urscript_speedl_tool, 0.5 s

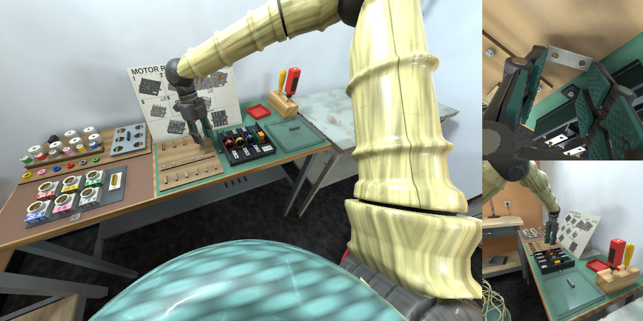R -152 416 506, 17 97 -15, 63 1 78, 41. Camera 482, 0 74 67, 100 0 0

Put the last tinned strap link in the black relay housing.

speedl(in_tool([-0.023, 0.076, -0.011, -0.17, -0.01, -0.71]), a=5)
rq_move(184)
